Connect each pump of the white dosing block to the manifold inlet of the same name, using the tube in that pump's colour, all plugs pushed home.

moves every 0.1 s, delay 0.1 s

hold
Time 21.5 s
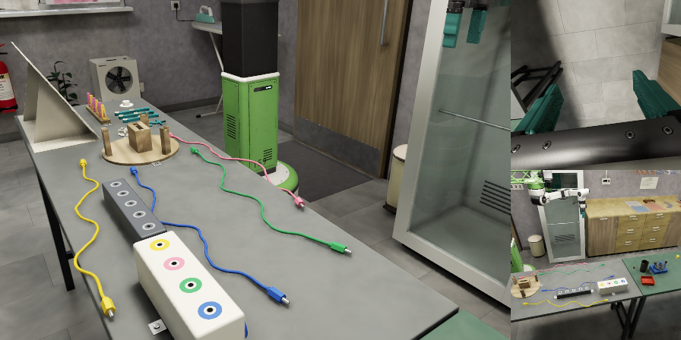C525 R618536502500600500580500560094e648494577

Re499505498
Re498514497
hold
hold
hold
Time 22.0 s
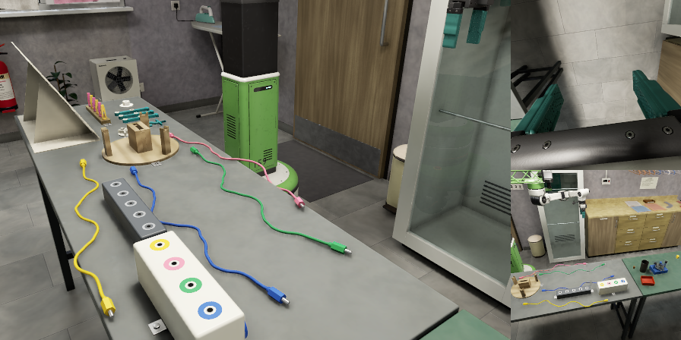C525 R618536502500600500580500560094e647498577

hold
B503501497
B506502494
B509502491
B513503488
B516504484
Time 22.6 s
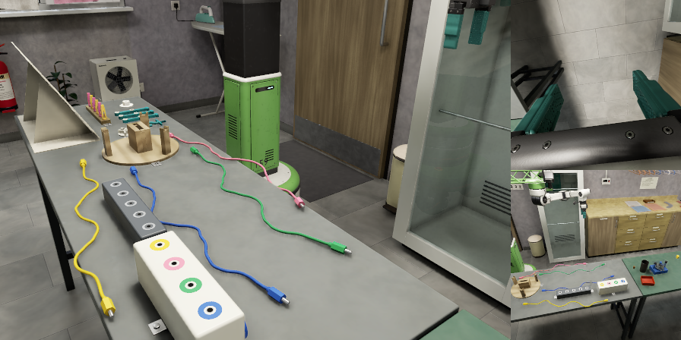C525 R618536499500600500581500559094e648497573

B519505481
B522505478
B525506475
B528506472
B530507470
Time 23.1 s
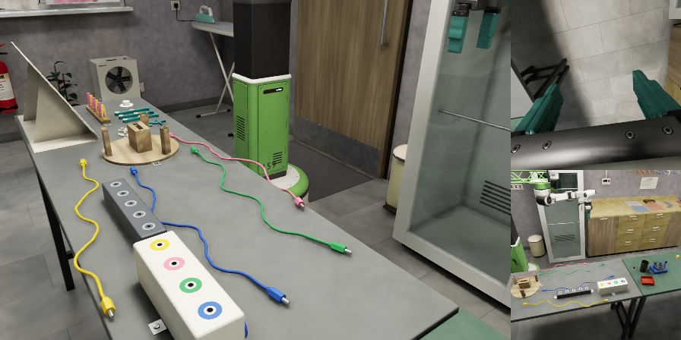C525 R614536483500600500585500552094e650497554

B532507468
B534508466
B536508464
B537508463
B538509462
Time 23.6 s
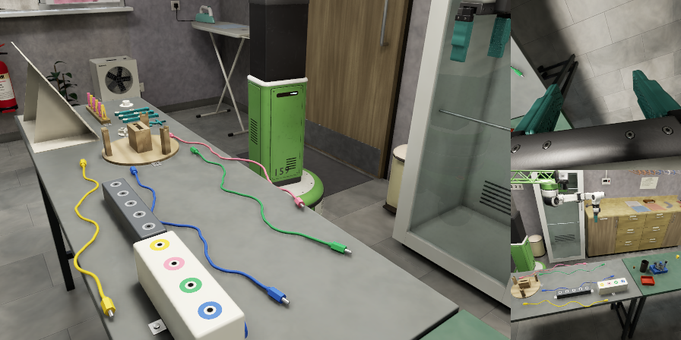C525 R606536457500600500591500541094e651497524

B539509461
B540509461
B540509460
B540509460
B539508461
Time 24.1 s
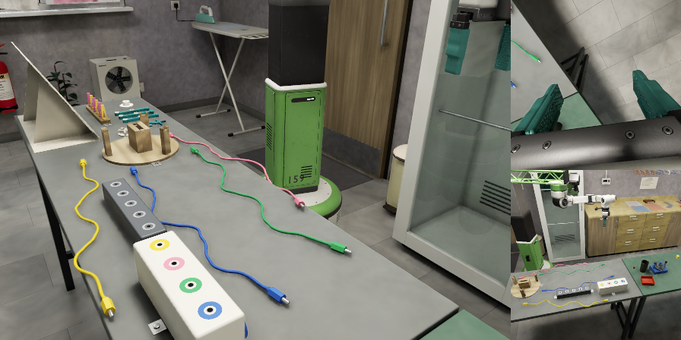C525 R592536429500600500596500526094e647497488

B538508462
B538509463
B536509464
B534508466
B533507468
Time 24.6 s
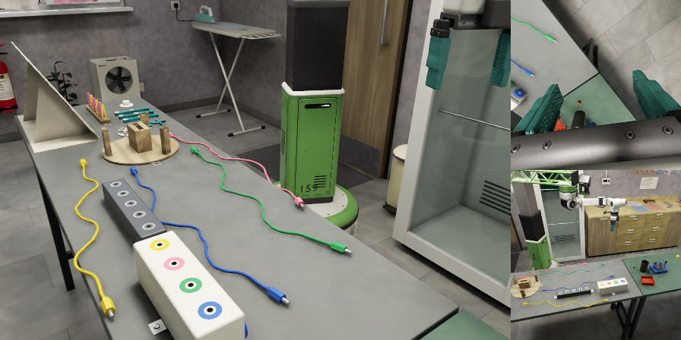C525 R574536402500600500599500511094e635497448

B531507469
B528506472
B525506475
B523505477
B520505480
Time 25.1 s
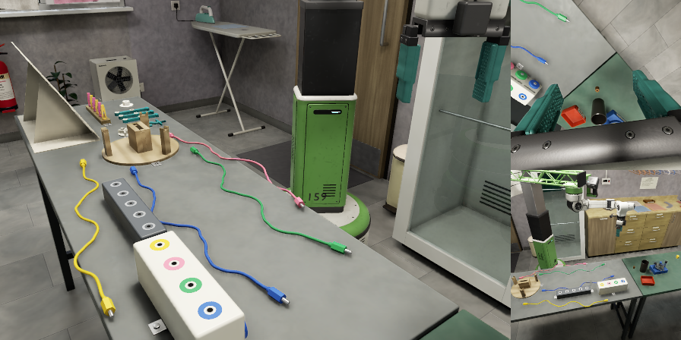C525 R559536386500600500600500501094e627497429

B516504484
B513503487
B510502490
B507502493
R500499501
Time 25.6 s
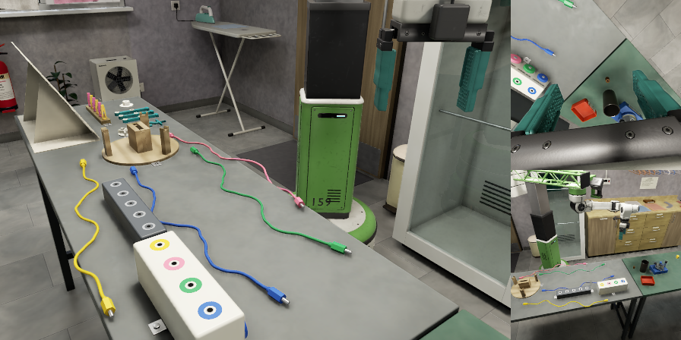C525 R550536377500600500600500494094e620497415

hold
hold
hold
hold
R500503500e500503500
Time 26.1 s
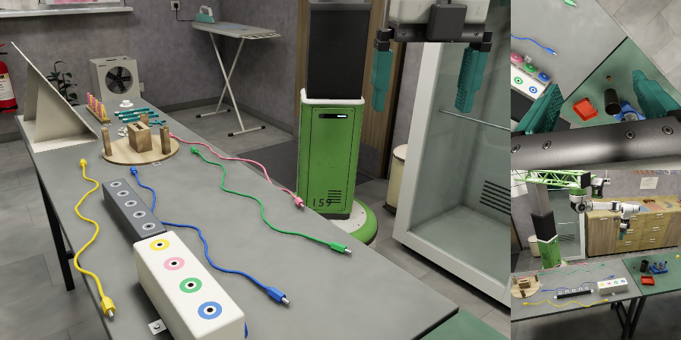C525 R549536377500600500600500494094e620497415

R500510500e500511500
R500518500e500518500
R500521501e500521500
R500519500e500520500
R500513500e500514500
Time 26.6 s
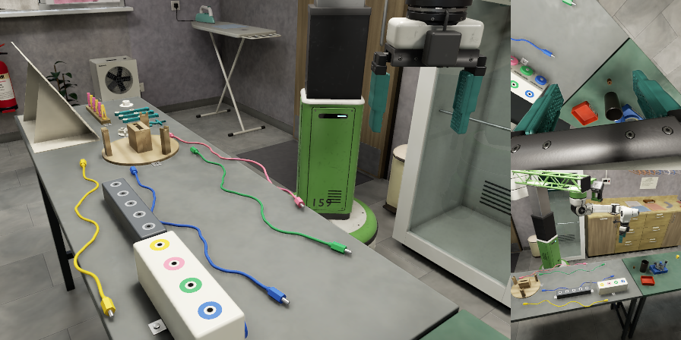C525 R549544377500600500600500494094e620504416

hold
hold
hold
hold
hold
R492503502499502501460e499495498
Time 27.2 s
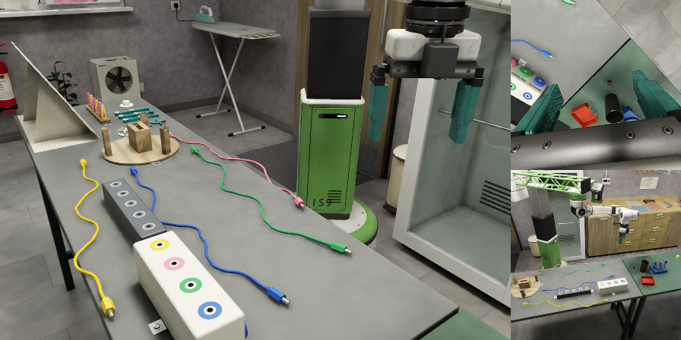C525 R549546377500600500600500494094e620507415

R481507504497504502460e497491495
R467513507495507503460e491498490
R455519510494510504500
R450521514493512506460
R450521517492512506460
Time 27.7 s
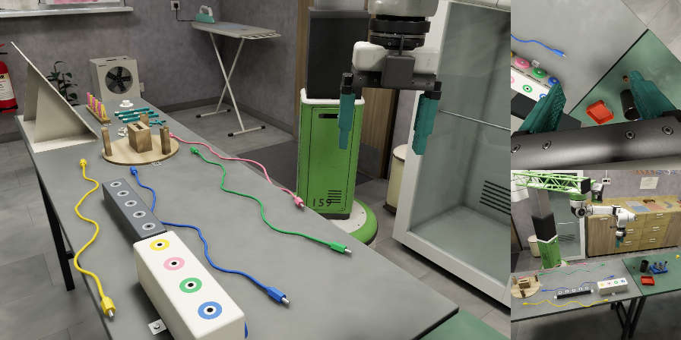C525 R537552380496600494599503484082e615507411

R453520519492511506462e479517487
R454519520492511506500e477514487
R457518522492512506500
R459518524492512505500
R462517525493511505500
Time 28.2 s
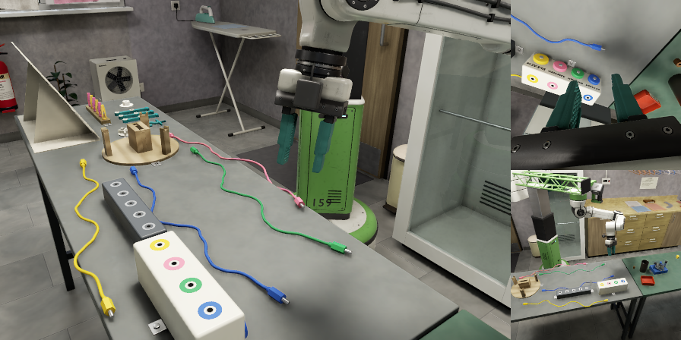C525 R512563390482597482592510462037e604517404

R464517526493511506500
R466516528492512506500
R468515529492512506500e479514495
R471515530493512505500
R474515531493512505500
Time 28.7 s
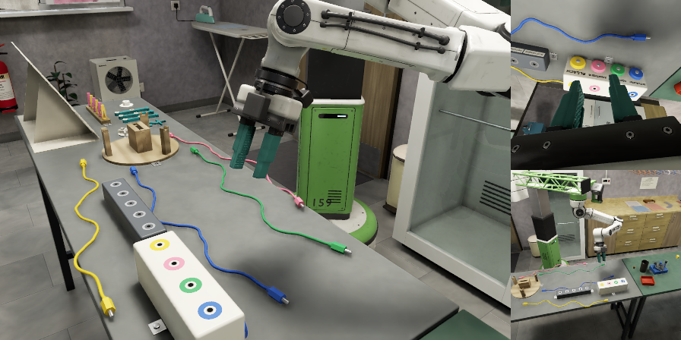C525 R493572405468591474581511442035e591526401

R478514530493511505500
R482511527494509505500
R487508519495507504500
R492505512497505502500
R497502505
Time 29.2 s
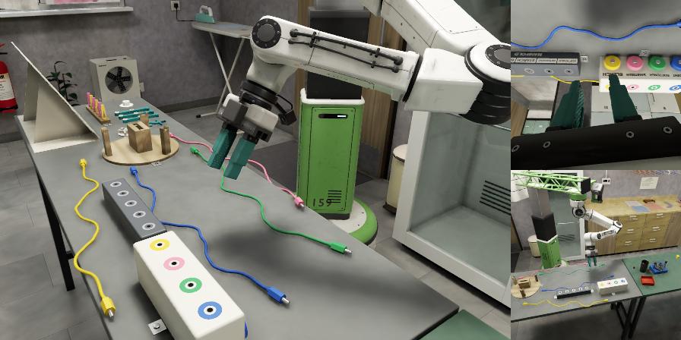C525 R482579419455585471568510427035e583534401

hold
hold
R499497499500502499500
R498493497499504496500e491487490
R493491491498507492500e481478483
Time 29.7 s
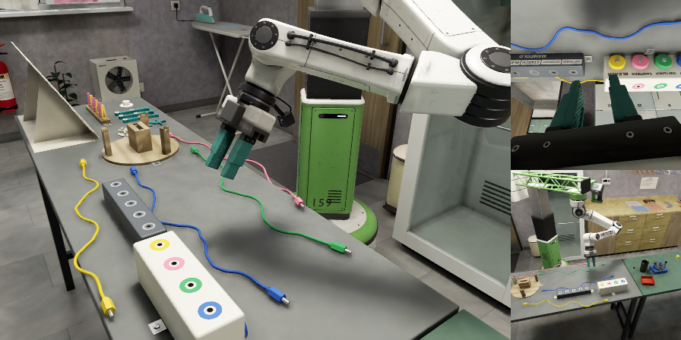C525 R481579420455584471565509425035e582534400

R488491486498510489500
R484493483498513487500
R483496482498514486500
R483499481497513486500
R484500481497513487500
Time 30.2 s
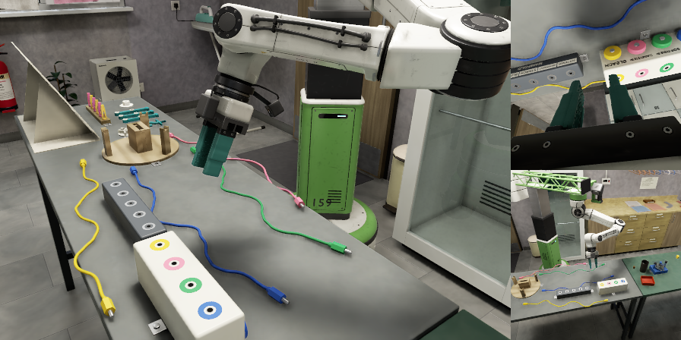C525 R474575413467591475550494414035e568521391

R484502481497513487500
R484503481497513486500
R484504482498513486500
R484505482498513487500
R484506482497513487500e466486500
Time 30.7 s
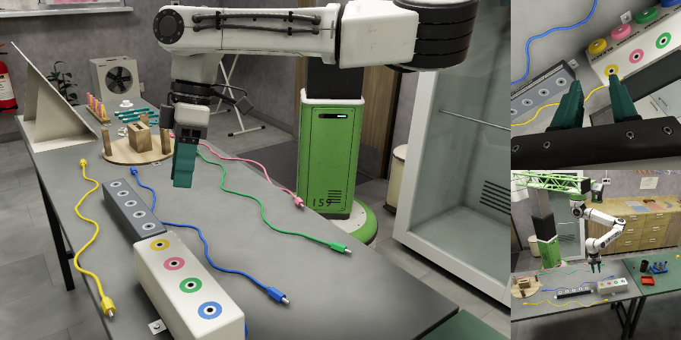C525 R465577402487596476522479405035e548511388

R484506482497514486500
R485507482497514486500
R485508482497513487500
R485509483497513487500
R485509483497513487500
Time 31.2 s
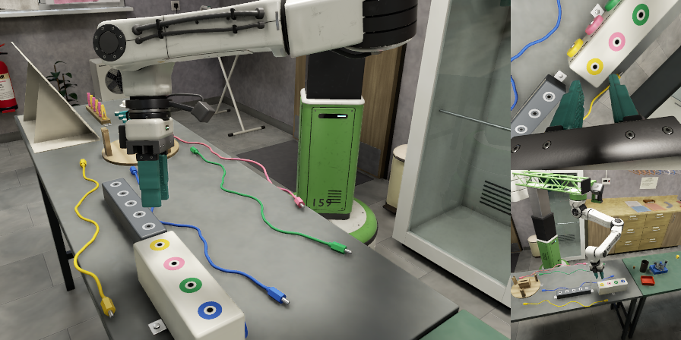C525 R457580393504596473494473404035e533507389

R485510483497513486500
R485511483497513486500
R485511483497514487500
R487512484497514487500
R487514485497513486500
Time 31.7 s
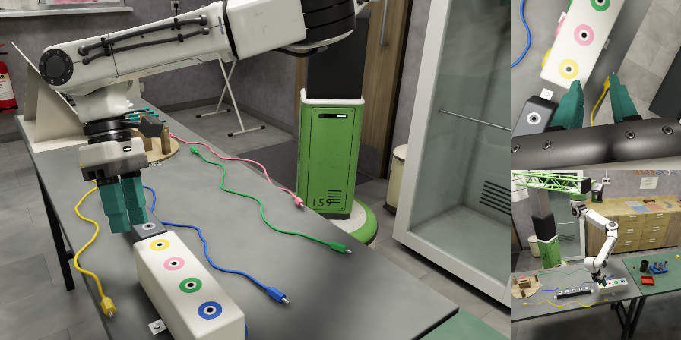C525 R449586384520592465464474410035e515507395

R487516486497513486500
R488517487497513487500
R490518488497514487500
R491519490497514487500
R493520492497513487500
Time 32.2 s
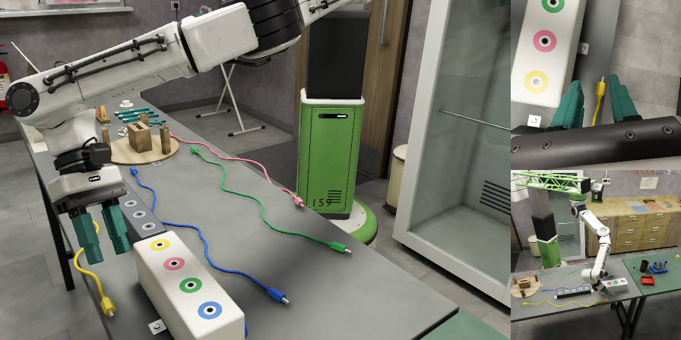C525 R442595377532583454438482424035e499512406

R495518495497513487500
R497515498498513487500
R498510499498510490500
R499506499498507494500
R500502500499503497500
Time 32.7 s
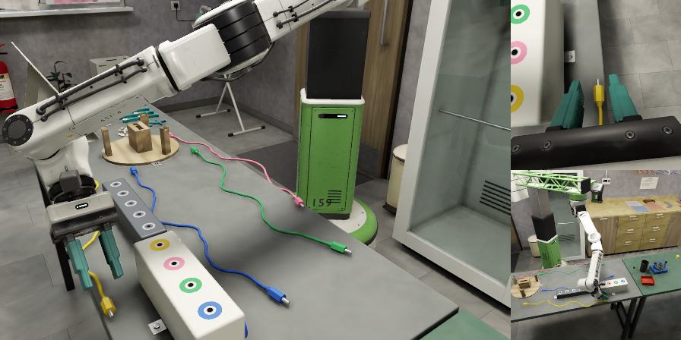C525 R440604374539572443420496440035e488520418

hold
R500500500500500500500
hold
R500501500
R500506501500503500500
R500511501500505500500e501502500
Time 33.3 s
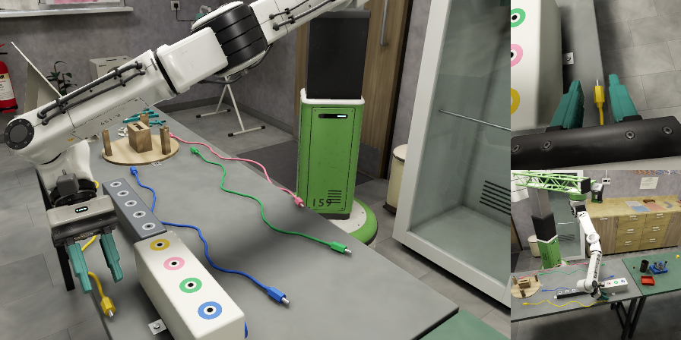C525 R440605374539571441418498443035e487521419

R500516500500504500500
R500517500
R500515501
R500511500500500501464
R500508500
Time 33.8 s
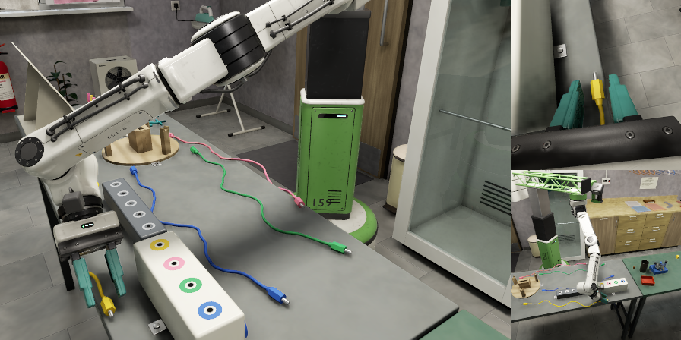C525 R440613374536571439415498447035e487525422

R500505500
hold
hold
hold
hold
hold
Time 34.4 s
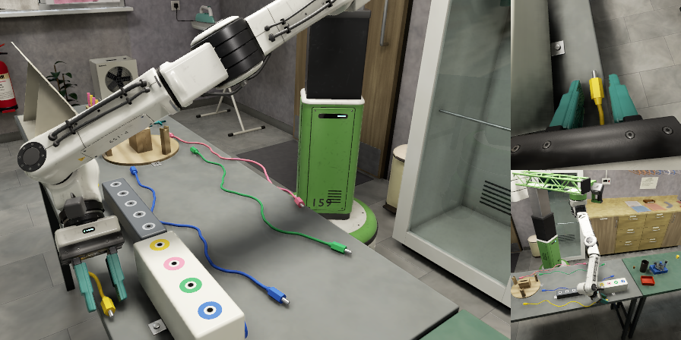C525 R440614374536571439415497447036e486527423

hold
hold
hold
hold
R499500500500501502500
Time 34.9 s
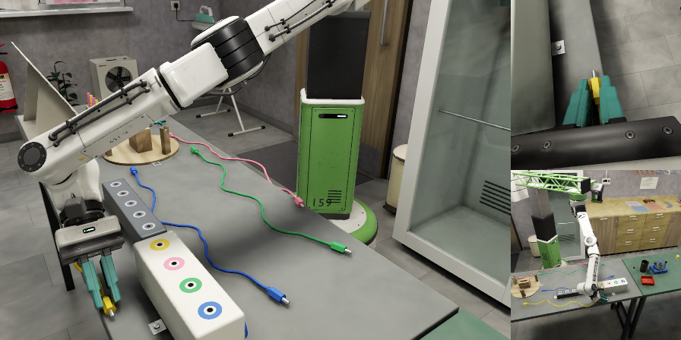C525 R440614374536571439415498447015e486527423

R499497500501501505500
R499492500502502510500
R500486499503502514500
R500485500505502516500
R500485501505501516500e531478469
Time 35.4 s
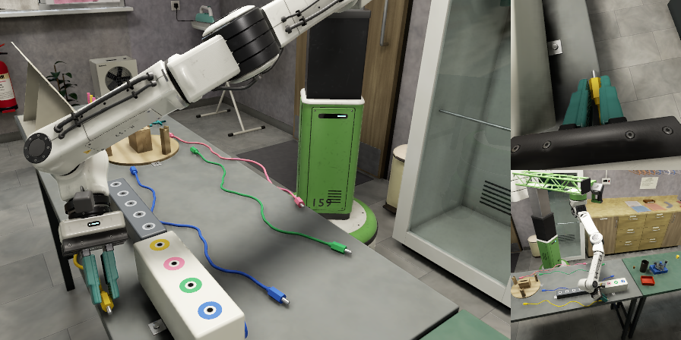C525 R440611374525576440415488449015e494521413

R500485501505500516500
R500485501505500516500
R500485501505500516500
R500486501506499515500
R500485501506498515500
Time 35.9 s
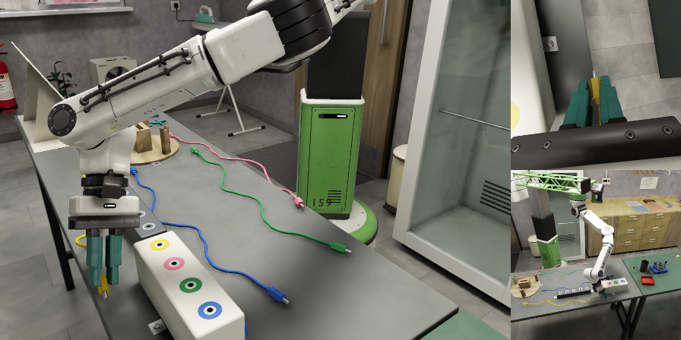C525 R439603375500585448421468448015e511512398

R501485501506497515500
R502486502506497515500e531494488
R503487503506496515500e530496490
R504487505506495515500e532498491
R507489506507495514500
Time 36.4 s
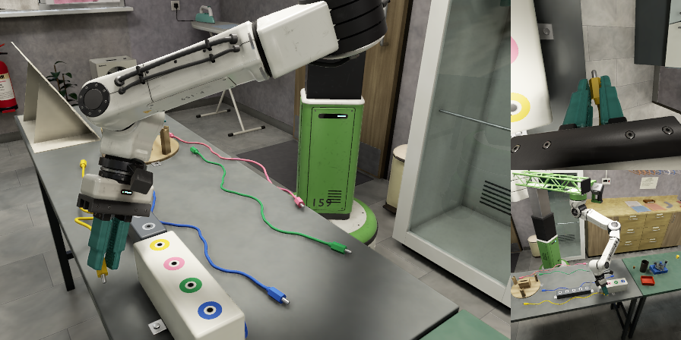C525 R440596376478587457435454440015e527509391

R509491507507494514500
R509492507507493513500
R510493508507493513500
R510493508507492513500
R510494508508491513500
